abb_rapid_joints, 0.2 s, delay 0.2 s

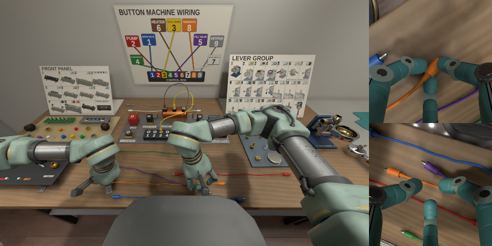R joints 82 13 -90 124 -138 136 168, 315 -65 66, -8 -28 -96, 27 92 -29, 24, tips 0 -20 147, 17 10 147, -17 10 147. L joints 81 56 -99 138 -152 124 129, 327 306 17, 0 30 -96, 1 96 30, 14, tips 0 18 145, 11 -7 145, -12 -7 146. Torso joints 307. Base. Head 0 42. Camera 108 1 548, 74 0 -68, 0 -100 0
T_ROB_R: MoveAbsJ [82.3,13.1,-89.6,124.1,-137.9,135.8,167.9], vmax, fine, tool0;
T_ROB_R: g_MoveTo 23.8;
T_ROB_R: Set_thumb [0.0,-20.0,146.8];
T_ROB_R: Set_index [17.4,9.9,146.5];
T_ROB_R: Set_middle [-17.0,9.9,146.7];
T_ROB_L: MoveAbsJ [80.6,56.5,-99.5,138.2,-151.9,123.8,129.4], vmax, fine, tool0;
T_ROB_L: g_MoveTo 13.8;
T_ROB_L: Set_thumb [0.0,17.7,145.3];
T_ROB_L: Set_index [11.2,-6.8,145.3];
T_ROB_L: Set_middle [-11.8,-7.4,145.7];
Set_torso [306.7];
Set_base [0.0,0.0,0.0];
Set_head [0.1,42.5];

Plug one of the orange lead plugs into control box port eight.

T_ROB_R: g_MoveTo 23.5;
T_ROB_R: Set_thumb [0.0,-20.2,146.9];
T_ROB_R: Set_index [17.4,10.0,146.5];
T_ROB_R: Set_middle [-17.3,9.9,146.8];
T_ROB_L: MoveAbsJ [82.0,56.4,-98.6,138.9,-150.4,125.0,129.1], vmax, fine, tool0;
T_ROB_L: g_MoveTo 0.0;
T_ROB_L: Set_thumb [0.0,12.0,142.7];
T_ROB_L: Set_index [4.2,-2.3,141.3];
T_ROB_L: Set_middle [-4.1,-1.8,141.1];
Set_base [0.0,0.1,0.0];
